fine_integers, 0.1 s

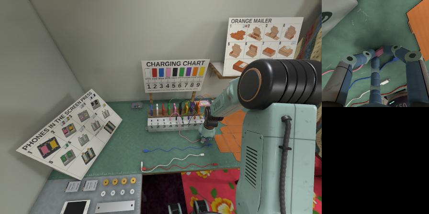R 400 -118 17, 0 -5 -100, -93 -37 2, 15, tips 0 -9 148, 22 13 146, -11 6 148. Base. Camera 55 201 695, 70 -8 -71, -12 -99 0
40036,-11807,1750,25668,-17321,447,1533,0,-876,14758,2245,1313,14627,-1069,595,14779,0,0,0

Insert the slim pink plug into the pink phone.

40001,-12100,1650,25694,-17343,413,1227,0,-916,14613,1845,1113,14627,-987,576,14710,4,13,2
